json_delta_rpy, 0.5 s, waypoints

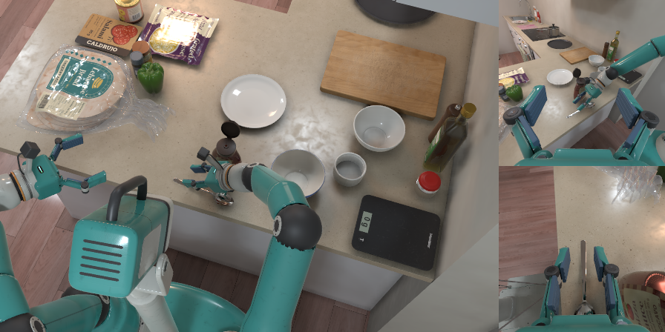R 480 101 990, 9 78 -62, 99 -12 0, 36. L 312 233 1313, 77 -61 -19, -62 -79 2, 96. Camera -129 -218 2321, 46 12 -88, 30 -95 2

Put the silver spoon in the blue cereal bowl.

{"right": {"position": {"x": 1.6, "y": 10.5, "z": -60.5}, "grip": 0.32}}
